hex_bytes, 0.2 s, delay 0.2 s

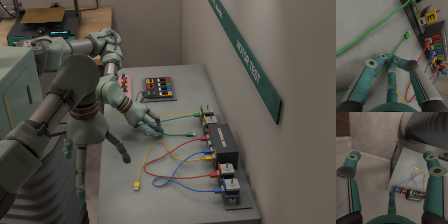R -179 618 716, 0 100 0, 13 0 99, 142, tips 0 -82 147, 71 41 147, -71 41 147. L -42 890 1231, 73 68 -4, 68 -73 -4, 0, tips 0 5 148, 9 -4 149, -6 -3 149. Base. Camera 914, -1 55 84, 100 1 0

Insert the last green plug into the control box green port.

800800800800800800000800800800800800800800800800800800800800800800FF68008A982A8997AC83575279E843800800800
